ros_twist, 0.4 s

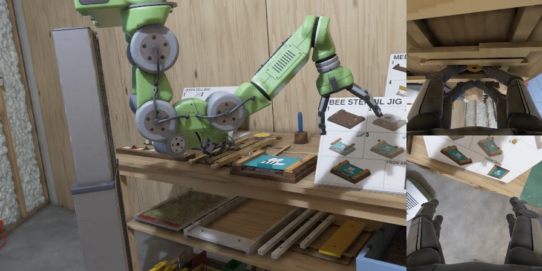R 580 -197 246, 34 0 -94, 83 -47 30, 126, tips 18 -74 147, 18 74 147, -18 74 147, -18 -74 147. L 304 482 25, -31 46 -83, -83 -56 0, 23, tips 19 20 146, 18 -19 146, -18 -5 141, -18 8 142. Base. Camera 33 -1184 461, 14 97 -20, 98 -17 -10

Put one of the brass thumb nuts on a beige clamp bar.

right_twist: {linear: {x: 0.000, y: 0.000, z: 0.000}, angular: {x: 0.00, y: 0.00, z: 0.00}}
right_gripper: {position: 0.126}
right_thumb: {thumb_x: 0.000, thumb_y: 0.000, thumb_z: 0.000}
right_index: {index_x: 0.000, index_y: 0.000, index_z: 0.000}
right_middle: {middle_x: 0.000, middle_y: 0.000, middle_z: 0.000}
right_ring: {ring_x: 0.000, ring_y: 0.000, ring_z: 0.000}
left_twist: {linear: {x: 0.012, y: -0.011, z: 0.063}, angular: {x: -0.04, y: 0.03, z: -0.06}}
left_gripper: {position: 0.008}
left_thumb: {thumb_x: 0.000, thumb_y: 0.011, thumb_z: 0.005}
left_index: {index_x: 0.000, index_y: -0.017, index_z: 0.007}
left_middle: {middle_x: 0.000, middle_y: -0.017, middle_z: 0.010}
left_ring: {ring_x: 0.000, ring_y: 0.015, ring_z: 0.005}
cmd_vel: {linear: {x: 0.000, y: 0.000}, angular: {z: 0.000}}
